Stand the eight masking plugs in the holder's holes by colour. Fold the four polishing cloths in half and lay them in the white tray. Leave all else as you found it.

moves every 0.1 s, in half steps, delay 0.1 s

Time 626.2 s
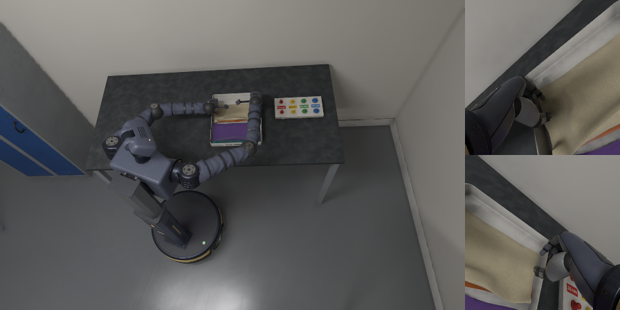C562 R496914556500599511502489599015t515526624i515567625m506544574r490540566l479539560e487865448 L435928557500600505498505400015t515475624i515432626m507457575r490460566l479461559e353873520

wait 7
L500502500
L500504500
hold
hold
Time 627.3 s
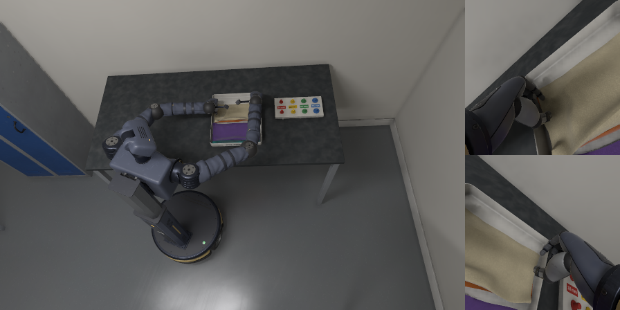C562 R496914556500599511502489599015t515526624i515567625m506544574r490540566l479539560e487865448 L435928557500600505498505400015t515475624i515432626m507457575r490460566l479461559e353873520

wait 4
Lt499500500
hold
L499502504
L499502507
L500502510
L501502511e500492500
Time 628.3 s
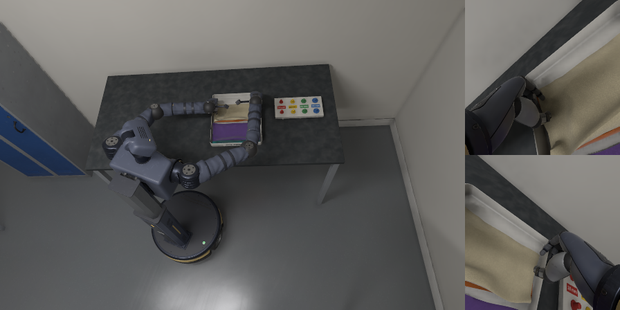C562 R496914556500599511502489599015t515526624i515567625m506544574r490540566l479539560e487865448 L434929558500600505498505400016t514475624i515432626m507457575r490460566l479461559e354873520

L500502513t500499500
L501502514
L500500516t501499500
L500500516
